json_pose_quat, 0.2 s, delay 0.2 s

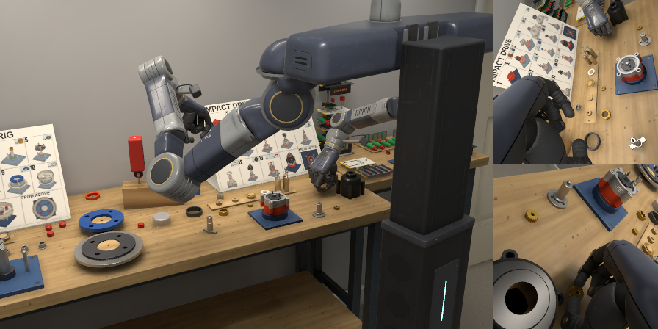R 479 -265 8, -1 0 -100, -17 99 0, 4, tips 18 33 106, 18 60 108, 6 44 69, -10 40 62, -21 39 56. L 491 198 274, 0 -1 -100, -31 95 0, 16, tips 17 -25 106, 17 -69 107, 6 -44 75, -10 -40 66, -21 -39 59. Base. Camera -751 888 743, 77 -53 -36, -57 -82 -2
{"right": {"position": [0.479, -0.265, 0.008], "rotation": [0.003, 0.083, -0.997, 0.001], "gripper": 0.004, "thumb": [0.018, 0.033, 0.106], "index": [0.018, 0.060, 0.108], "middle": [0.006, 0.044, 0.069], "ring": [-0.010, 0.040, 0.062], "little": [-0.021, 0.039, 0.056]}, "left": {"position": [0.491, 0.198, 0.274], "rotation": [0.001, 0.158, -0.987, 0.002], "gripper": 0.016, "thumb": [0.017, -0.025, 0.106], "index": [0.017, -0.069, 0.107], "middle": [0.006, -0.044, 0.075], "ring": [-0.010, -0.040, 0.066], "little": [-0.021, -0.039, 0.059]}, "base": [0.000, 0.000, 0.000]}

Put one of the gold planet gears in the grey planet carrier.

{"right": {"position": [0.475, -0.231, 0.061], "rotation": [0.004, 0.058, -0.998, 0.001], "gripper": 0.000, "thumb": [0.018, 0.036, 0.104], "index": [0.019, 0.055, 0.106], "middle": [0.006, 0.044, 0.066], "ring": [-0.010, 0.041, 0.059], "little": [-0.021, 0.040, 0.053]}, "left": {"position": [0.490, 0.198, 0.274], "middle": [0.006, -0.044, 0.074]}}
